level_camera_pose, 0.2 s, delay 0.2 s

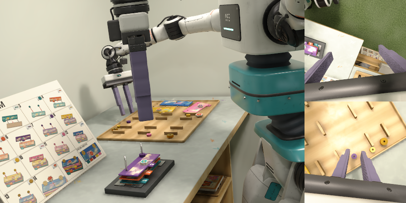R -152 408 1571, 18 92 -33, -88 0 -48, 30. L -37 172 704, 0 100 0, 8 0 -100, 128. Base. Camera 462, -3 23 97, 99 11 0
R462602643518592467412500452030 L491543426500600500508500400128 B500500500

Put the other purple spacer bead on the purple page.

R462603643518593467413500452030
